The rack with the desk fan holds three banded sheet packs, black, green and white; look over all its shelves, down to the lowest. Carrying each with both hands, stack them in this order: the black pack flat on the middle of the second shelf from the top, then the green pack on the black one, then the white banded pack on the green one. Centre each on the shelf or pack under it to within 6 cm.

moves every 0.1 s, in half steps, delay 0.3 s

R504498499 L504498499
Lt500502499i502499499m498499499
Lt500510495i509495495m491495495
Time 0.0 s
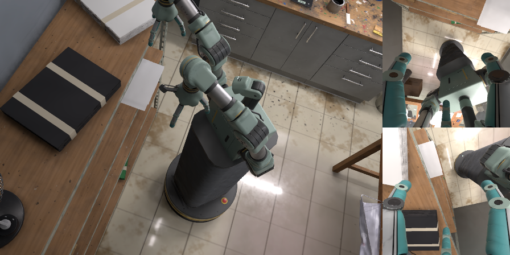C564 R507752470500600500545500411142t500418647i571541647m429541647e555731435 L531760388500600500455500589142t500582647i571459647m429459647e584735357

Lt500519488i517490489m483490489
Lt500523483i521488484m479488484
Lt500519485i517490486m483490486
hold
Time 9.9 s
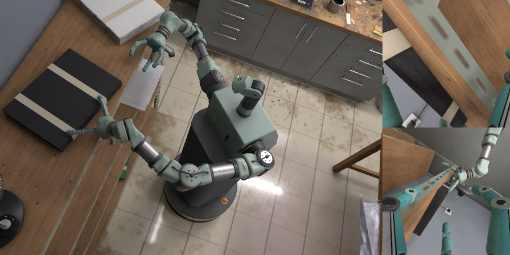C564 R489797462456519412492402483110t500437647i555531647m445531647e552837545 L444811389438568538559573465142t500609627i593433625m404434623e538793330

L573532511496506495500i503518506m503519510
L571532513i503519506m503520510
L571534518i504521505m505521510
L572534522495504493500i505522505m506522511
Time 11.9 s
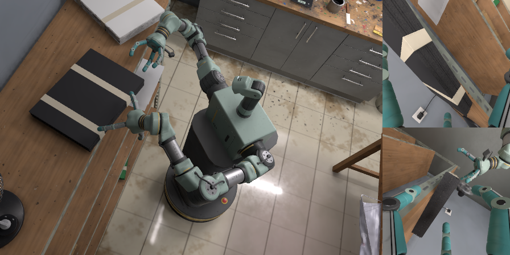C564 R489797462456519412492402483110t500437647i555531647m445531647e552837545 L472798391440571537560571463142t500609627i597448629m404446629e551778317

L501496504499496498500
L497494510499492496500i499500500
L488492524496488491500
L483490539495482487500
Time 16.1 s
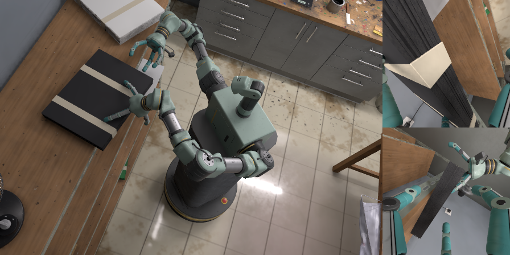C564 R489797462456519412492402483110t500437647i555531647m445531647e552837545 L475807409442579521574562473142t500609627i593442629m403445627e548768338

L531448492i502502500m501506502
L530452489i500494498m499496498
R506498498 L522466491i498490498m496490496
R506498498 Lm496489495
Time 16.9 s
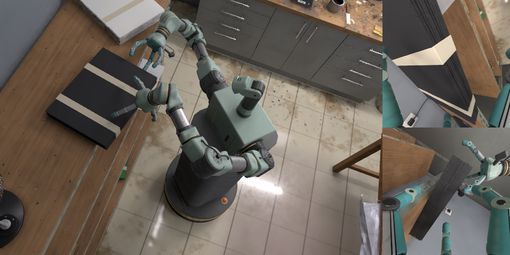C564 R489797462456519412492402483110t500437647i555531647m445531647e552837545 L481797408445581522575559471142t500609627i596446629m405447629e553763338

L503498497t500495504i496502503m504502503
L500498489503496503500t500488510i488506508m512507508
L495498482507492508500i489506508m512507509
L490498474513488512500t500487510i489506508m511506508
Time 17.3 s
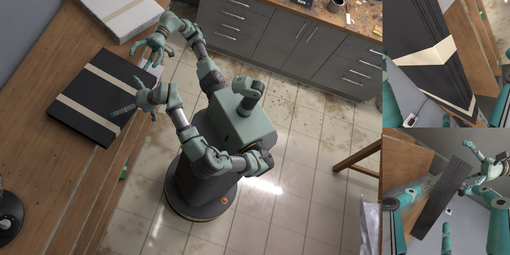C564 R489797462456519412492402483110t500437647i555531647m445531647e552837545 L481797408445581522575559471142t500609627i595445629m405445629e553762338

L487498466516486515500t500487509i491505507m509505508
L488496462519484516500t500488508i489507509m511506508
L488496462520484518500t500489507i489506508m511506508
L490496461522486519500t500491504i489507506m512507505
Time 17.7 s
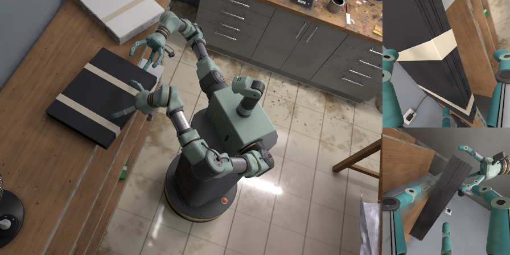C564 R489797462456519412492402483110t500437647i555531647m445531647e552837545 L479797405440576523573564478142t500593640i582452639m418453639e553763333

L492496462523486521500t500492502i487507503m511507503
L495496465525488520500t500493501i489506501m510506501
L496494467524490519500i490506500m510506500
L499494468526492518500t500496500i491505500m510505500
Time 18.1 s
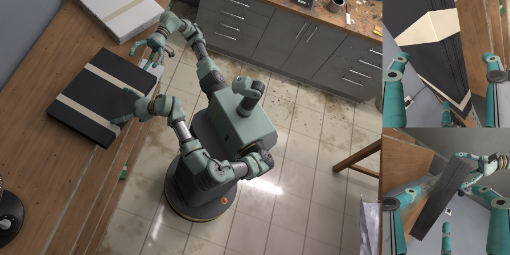C564 R489797462456519412492402483110t500437647i555531647m445531647e552837545 L476796399430567526568573492142t500580647i569460647m432461647e555766325

L499492470526494518500t500493500i496502500m503502500
L502492471524496519500t500491500i496502500m504502500
L503492473524498519500t500490500
L505490473524502519500t500500501i495503500m506503500
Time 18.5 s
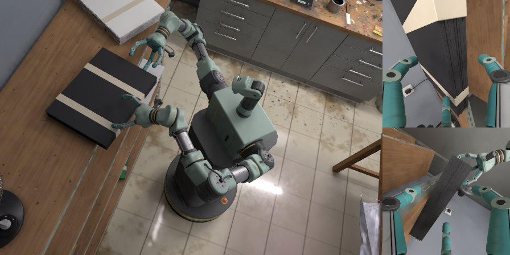C564 R489797462456519412492402483110t500437647i555531647m445531647e552837545 L475795394423556530560580506121t500574647i557467647m443467647e557770316

L505490474524504519500t500491501i482511500m518511500
L505490474522506519500t500498499i500501500m500500499
L503492473520508518500m496498500
L503492473518510519500
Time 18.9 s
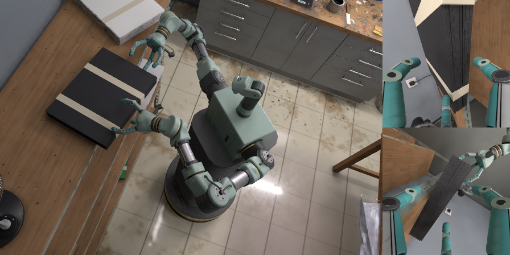C564 R489797462456519412492402483110t500437647i555531647m445531647e552837545 L475794391418543537552584517108t500567648i552470647m449470647e559777308

L503494473516512520500
L502494471514514520500
L502494471512516521500
L501494470508516521500i500499500
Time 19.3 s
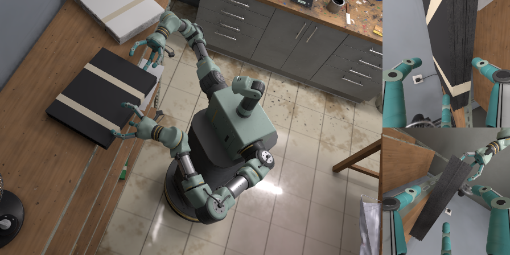C564 R489797462456519412492402483110t500437647i555531647m445531647e552837545 L474793387416531545545586524110t500564646i555469647m446469647e560787301

L501496468506516521500
L501498468502516523500
L501500468500516523500
L499500470500516522500
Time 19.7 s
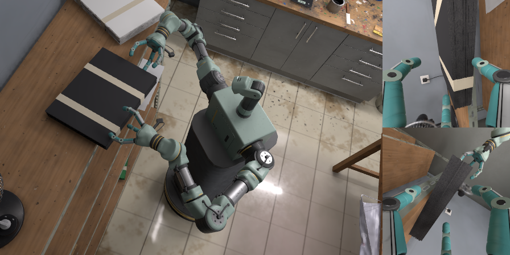C564 R489797462456519412492402483110t500437647i555531647m445531647e552837545 L474792383418519554537589525111t500564646i555468647m445468647e562797294

L501502474498516522500
L503504480497516520500
L505506485495516521500
L506508493494518517500
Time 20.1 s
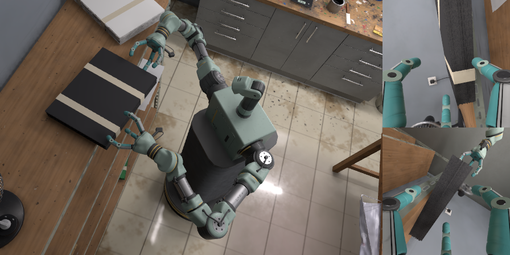C564 R489797462456519412492402483110t500437647i555531647m445531647e552837545 L473792378421510561529593522111t500564646i555468647m445468647e565803290

L506512500491518516500
L507512508490518514500
L508512510490518512500
L508512514489518511500
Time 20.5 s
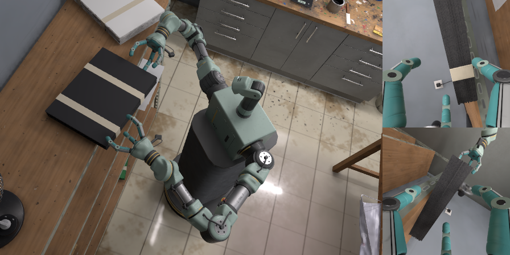C564 R489797462456519412492402483110t500437647i555531647m445531647e552837545 L474793377427504568521596517111t500564646i555468647m445468647e567802288

L508512514486516508500
L508512516484516504500
L508512516484514502500
L506512517481514501500
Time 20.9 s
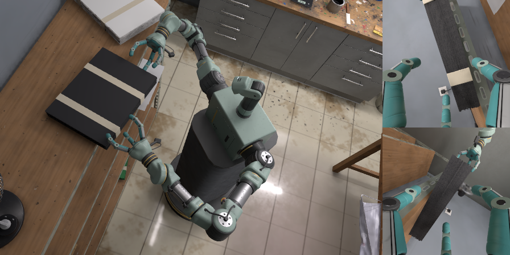C564 R489797462456519412492402483110t500437647i555531647m445531647e552837545 L474796379434504575516598509111t500564646i555468647m445468647e569787292

L505512513480512499500
L504508509480510497500
L503506503478508498500
L505500496478506498500
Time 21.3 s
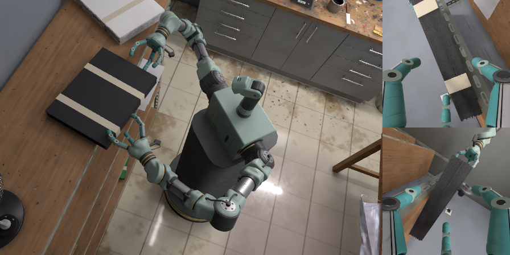C564 R489797462456519412492402483110t500437647i555531647m445531647e552837545 L475798382440510579515599498111t500564646i555468647m445468647e569775299

L505496490478506498500
L504492483480504499500
L504492483482502498500
L503492486487500501500
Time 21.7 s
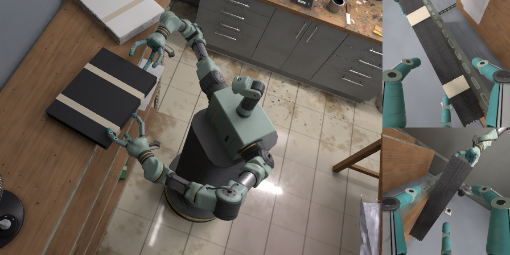C564 R489797462456519412492402483110t500437647i555531647m445531647e552837545 L475800382443521580516598486111t500564646i555468647m445468647e570766306

hold
hold
hold
hold
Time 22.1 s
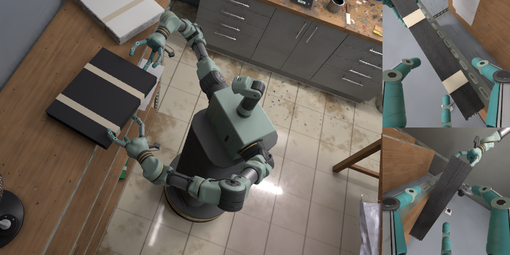C564 R489797462456519412492402483110t500437647i555531647m445531647e552837545 L475799380444527578516596478111t500564646i555468647m445468647e571761310

R496498484 L496496512500498500500
R490502468502502499500 L486498525e476508511
R481506450e466478494 L476500539500496500500e467512519
R477510440503504497500e456478491 L470504544500494500500e460516524
R477514440 L468508546500494500500e459516526
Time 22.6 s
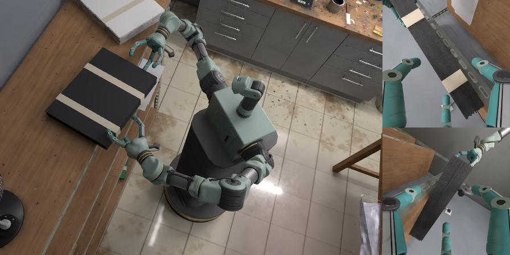C564 R489797461456519412492402483110t500437647i555531647m445531647e551836544 L474799381443527578516596478111t500564646i555468647m445468647e570761311

R479516444502504499500 L471512543500494500500
R484516453502504499500 L478512538
R488514462 L485510529500496500500
R495508474502502499500 L493506520
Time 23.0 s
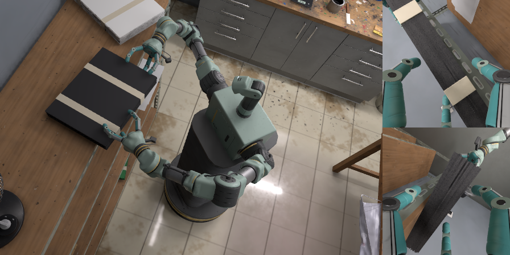C564 R484799452455521413490402482110t500437647i555531647m445531647e545833543 L469800388441528576517596478111t500564646i555468647m445468647e565763315

hold
hold
hold
Li501502499m501502499
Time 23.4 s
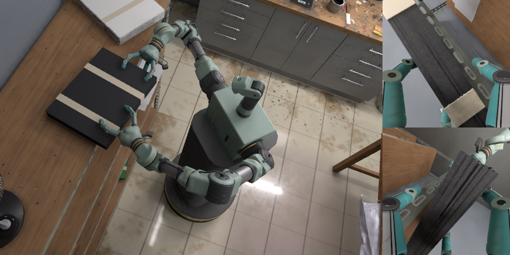C564 R482802447453522414490402481111t500437647i555532646m445532646e542830543 L466802392440528575517596478112t500564646i555467647m444467647e562764316

hold
hold
Rm501499501 Lt500489500
Lt500475500
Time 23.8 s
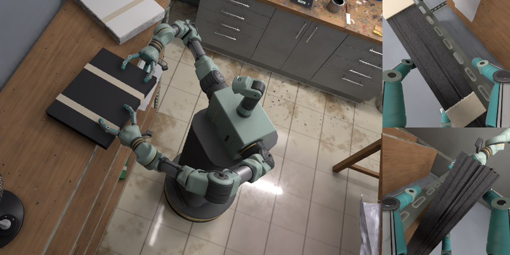C564 R482802446453522414489402481111t500437647i555532646m445532646e542830543 L466802393440528575517596479112t500564646i555468646m445468646e561765317

Ri500499501m501498501 Lt500487504
Lt500478499
Ri500498501m501498500 Lt500471491
Lt500470491
Lt500473487
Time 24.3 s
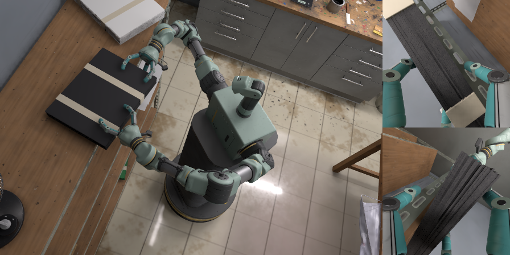C564 R482802446453522414489402481111t500437647i555532647m445532647e542830543 L466802393440528575517596478100t500546649i555468646m445468646e561765317

Ri499499500 Lt500474485i500502501m501502501
Lt500475485i499503501m502503501
Ri499498499 Lt500478487i499506501m502506501
Li498509501m503509501
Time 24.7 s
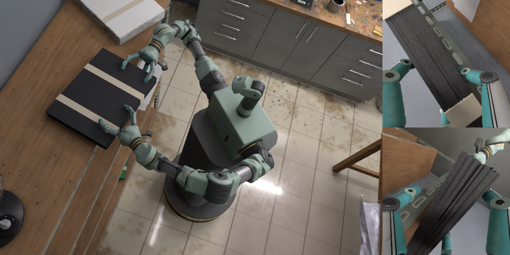C564 R482802446453522414489402481111t500437647i556532647m445532647e542830543 L466803393440528575518596478088t500525644i555466646m444466645e561765316

hold
Ri499496500
hold
hold
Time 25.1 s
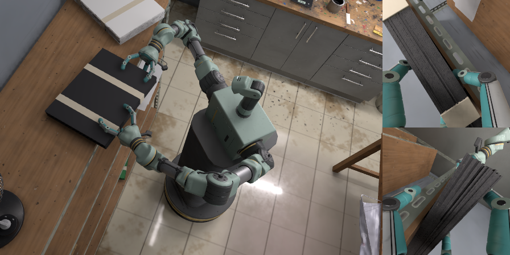C564 R482802446453522414489402481111t500437647i555533646m445532647e542830543 L466802393440527575517596479086t500521641i555464646m445464645e561766316

Rm500499500
Ri499496501 L506494498
Ri499495501
hold
Rm501498499
L508494499
Ri499495500
Rm500499500
hold
Rt500521500
Rt500521502
Rt500519502
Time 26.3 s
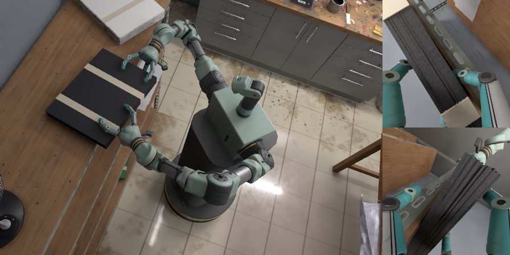C564 R482802446454522414489402481111t500437647i555532646m445531646e542830543 L466802393440527575517596479086t500521641i556465646m445464645e561765316

Rt500527494
Rt500529490
Rt500528488
Rt500525485 L506496498
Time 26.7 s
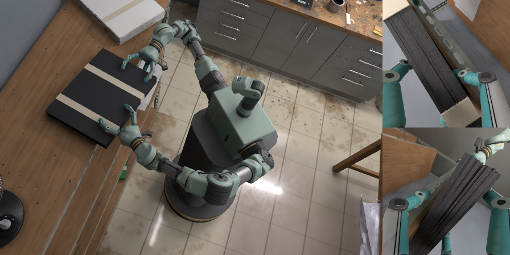C564 R482802446454522414489402481094t500462648i555532646m445531646e542830543 L466802393440527575517596479086t500521641i556465646m445464645e561765316

Rt500525484
Rt500524483
Rt500524483m502496501
Ri498488502
